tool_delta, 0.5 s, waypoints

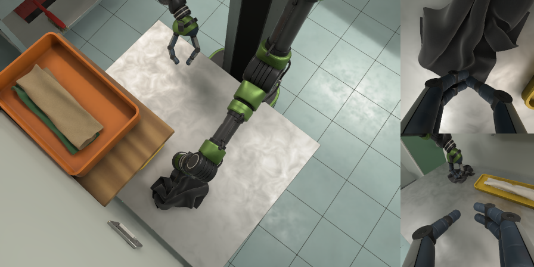R -68 1133 610, -10 54 -83, -99 0 12, 24, tips 0 -21 145, 12 20 146, -12 20 147. L -53 1279 237, 4 100 -2, -86 4 51, 0, tips 0 6 144, 12 -6 146, -12 -5 146. Base. Camera 2141, 0 96 28, 100 0 0

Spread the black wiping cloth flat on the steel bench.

R500500500500500500499t500500500i500501500m500499499 L488510505500501510530t500517502i500484501m500484500 B500500500
